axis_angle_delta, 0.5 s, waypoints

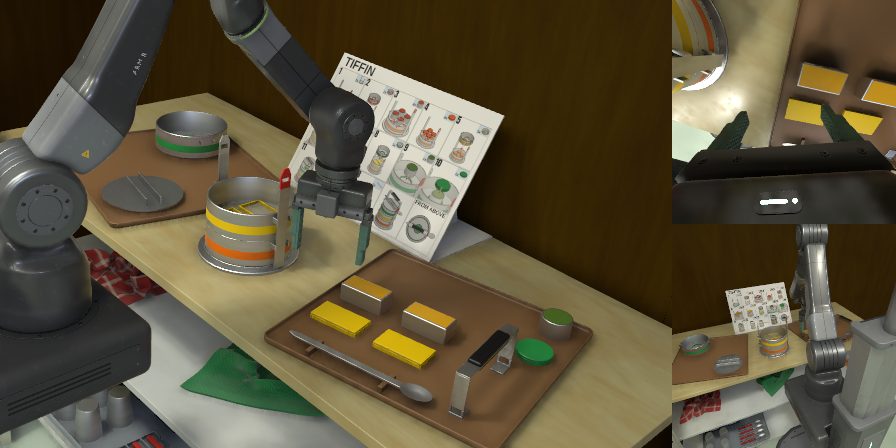R 483 -154 866, -1 0 -100, 48 -88 0, 98. Base. Camera -431 -1011 1552, 65 60 -46, 71 -69 10

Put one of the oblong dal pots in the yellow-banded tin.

position: 5.8 -4.6 -1.4; rotation: 0.00 -0.01 -1.00 17.5
base: 0.0 0.0 0.0
